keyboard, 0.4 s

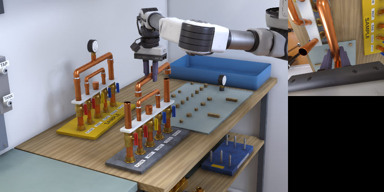R 6 548 1686, -1 100 -2, -90 0 44, 21. Base. Camera 756, -1 34 94, 100 4 0

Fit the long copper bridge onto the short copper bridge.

> a11 r36 s86 e2 x21
